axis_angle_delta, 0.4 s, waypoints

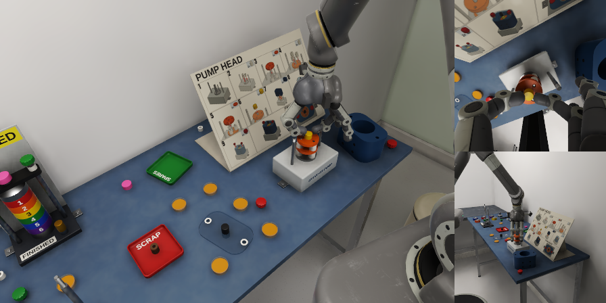R 543 -90 139, 1 3 -100, -23 -97 -4, 14, tips 0 -22 159, 30 95 176, 0 16 161, -30 94 176. Base. Camera -13 329 703, 70 -23 -68, -38 -92 -7

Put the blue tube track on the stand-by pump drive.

position: -0.1 0.1 0.0; rotation: 0.06 0.98 -0.18 0.1; gripper: 2.8; thumb: 0.0 -0.5 -0.1; index: 0.0 1.8 -1.0; middle: 0.0 0.9 0.0; ring: 0.0 2.0 -1.1
base: 0.0 0.0 0.0
